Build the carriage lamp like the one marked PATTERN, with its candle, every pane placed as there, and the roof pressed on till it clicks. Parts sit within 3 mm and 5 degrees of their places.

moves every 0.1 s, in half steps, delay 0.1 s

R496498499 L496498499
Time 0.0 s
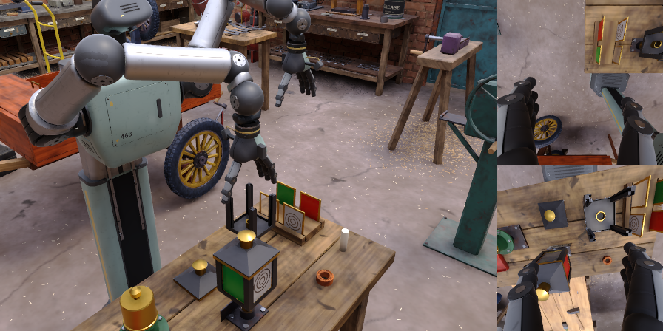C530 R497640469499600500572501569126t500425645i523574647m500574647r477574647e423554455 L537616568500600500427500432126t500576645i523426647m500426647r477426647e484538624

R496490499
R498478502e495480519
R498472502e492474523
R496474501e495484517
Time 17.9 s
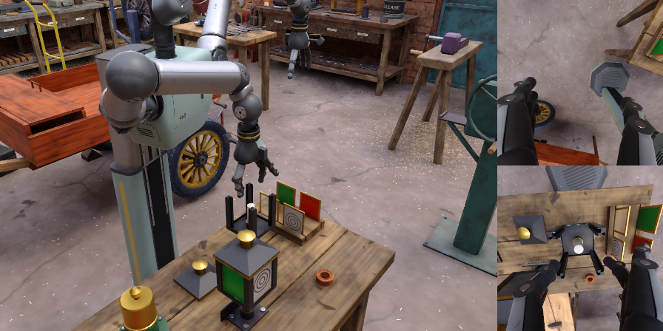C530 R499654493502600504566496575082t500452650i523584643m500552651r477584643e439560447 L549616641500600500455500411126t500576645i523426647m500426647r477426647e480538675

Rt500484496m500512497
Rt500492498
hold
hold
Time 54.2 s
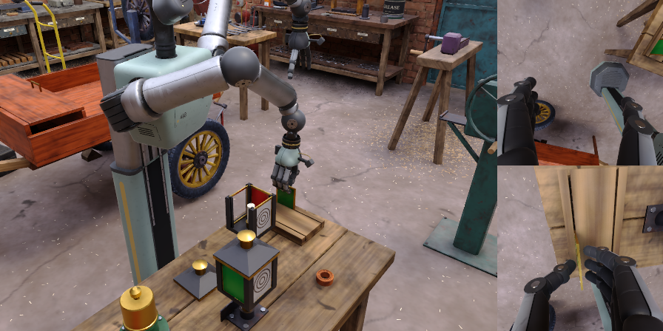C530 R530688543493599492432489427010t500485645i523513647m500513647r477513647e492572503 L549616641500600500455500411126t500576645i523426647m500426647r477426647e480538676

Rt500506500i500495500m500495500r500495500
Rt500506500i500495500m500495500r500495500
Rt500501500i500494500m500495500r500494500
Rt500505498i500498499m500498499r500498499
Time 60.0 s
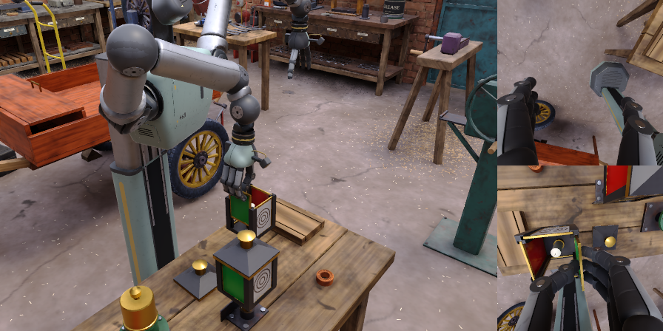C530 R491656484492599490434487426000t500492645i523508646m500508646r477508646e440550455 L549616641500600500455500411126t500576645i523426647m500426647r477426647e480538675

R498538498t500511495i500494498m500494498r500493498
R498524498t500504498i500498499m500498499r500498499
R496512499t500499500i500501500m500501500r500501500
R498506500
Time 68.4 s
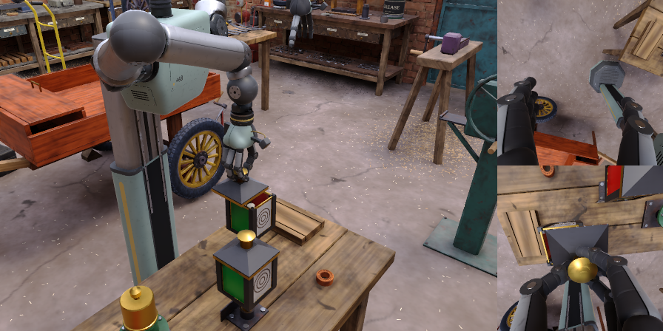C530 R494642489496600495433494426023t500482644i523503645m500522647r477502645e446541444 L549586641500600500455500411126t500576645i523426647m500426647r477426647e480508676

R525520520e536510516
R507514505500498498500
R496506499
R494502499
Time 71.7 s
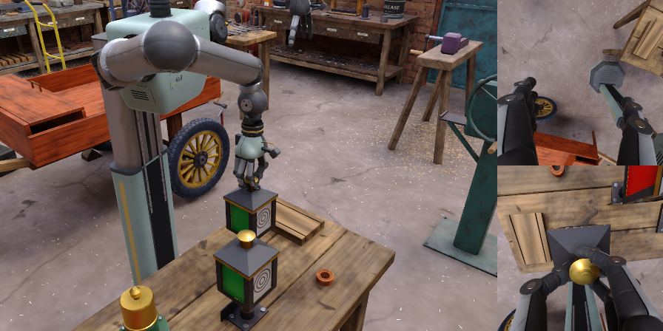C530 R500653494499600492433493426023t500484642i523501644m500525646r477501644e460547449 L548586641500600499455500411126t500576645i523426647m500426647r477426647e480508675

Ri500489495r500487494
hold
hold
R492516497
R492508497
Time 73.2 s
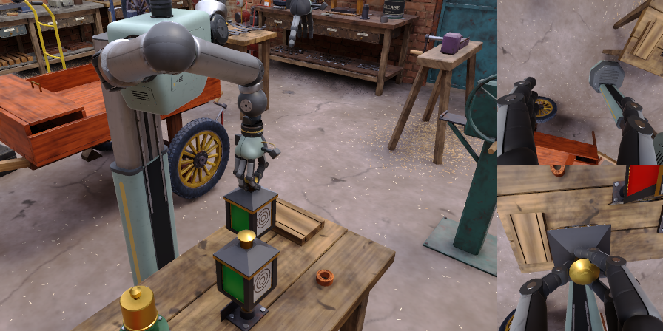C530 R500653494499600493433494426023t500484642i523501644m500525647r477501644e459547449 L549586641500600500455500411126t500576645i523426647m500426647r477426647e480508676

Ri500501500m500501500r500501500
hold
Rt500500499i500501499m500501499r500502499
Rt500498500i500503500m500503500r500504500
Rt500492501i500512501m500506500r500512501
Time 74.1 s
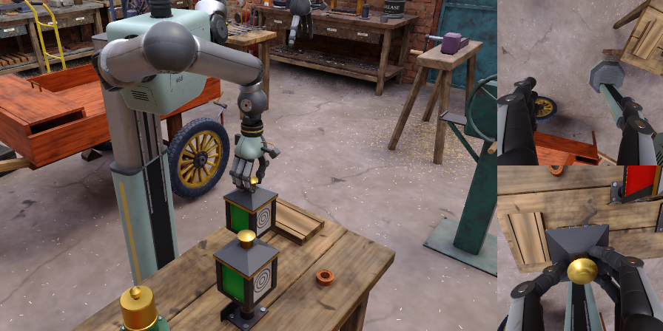C530 R499653494498600492433492426052t500467644i523526646m500536647r477525646e459547449 L549586641500600500455500411126t500576645i523426647m500426647r477426647e480508675

Rt500495501m500505500r500507501
Rt500499501m500501500
R496496499t500501500m500499499
R496478499t500503500m500498500
R498456500m500497500e487470504
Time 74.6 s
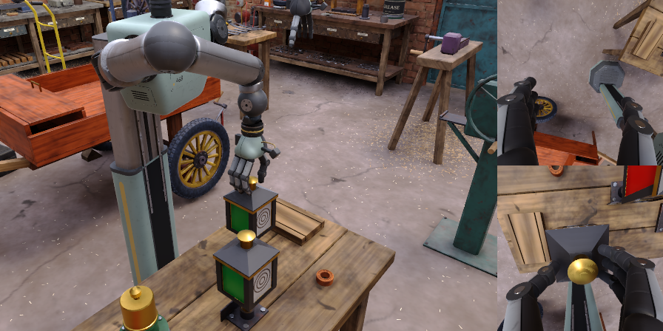C530 R499653494498600492433492426064t500460645i523536646m500542647r477536647e459547449 L549586641500600500455500411126t500576645i523426647m500426647r477426647e480508675

R500434500m500497500e480454509
R502418500m500497500e474432520
R511412498m500497500e474432524
R517412495m500497500e476444521
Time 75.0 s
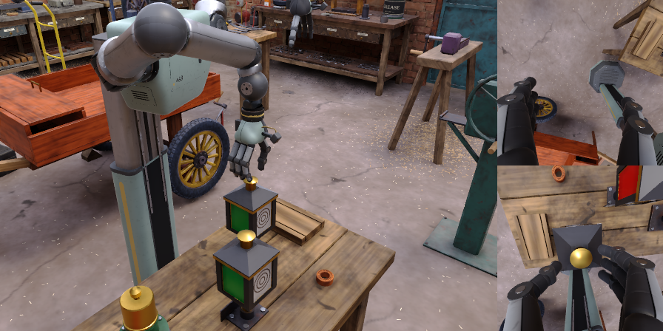C530 R500640493498600492433493426059t500462645i523536646m500539647r477536647e454537451 L549586641500600500455500411126t500576645i523426647m500426647r477426647e480508676

R515434494e483458520
R511462496e489464520
R505482497e496476515
hold
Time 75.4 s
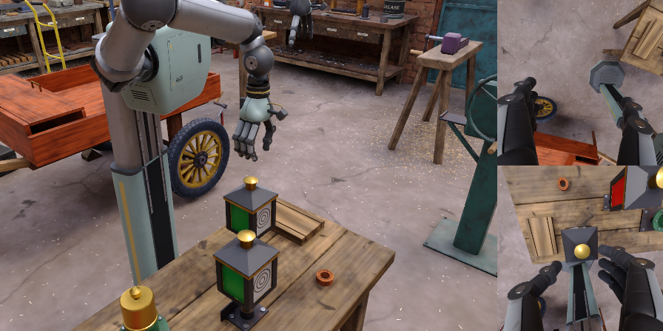C530 R504625493498600492433492426057t500462645i523536646m500536647r477536647e450526456 L549586641500600500455500411126t500576645i523426647m500426647r477426647e480508676

hold
hold
hold
hold
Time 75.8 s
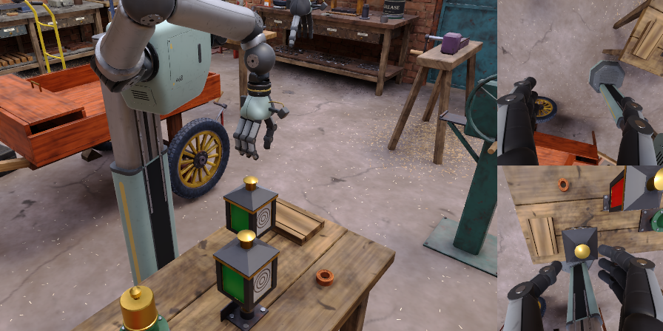C530 R504625492498600492433492426057t500462645i523536646m500536647r477536647e450525456 L549586641500600500455500411126t500576645i523426647m500426647r477426647e480508676

hold
hold
hold
hold
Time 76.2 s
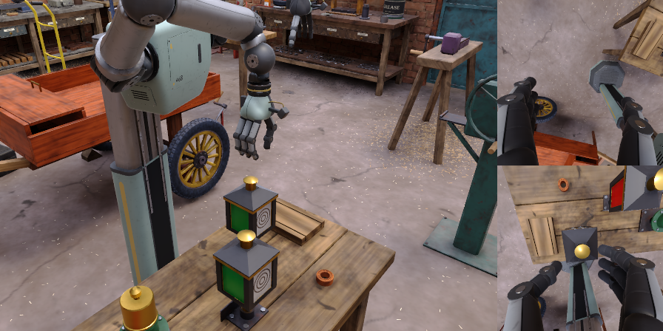C530 R504625492498600492433492426057t500462645i523536646m500536647r477536647e450525456 L549586641500600500455500411126t500576645i523426647m500426647r477426647e480508676

hold
hold
hold
hold
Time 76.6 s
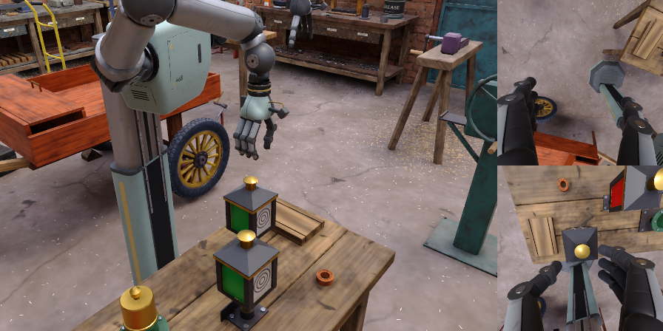C530 R504625492498600492433492426057t500462645i523536646m500536647r477536647e450525456 L549586641500600500455500411126t500576645i523426647m500426647r477426647e480508676

done
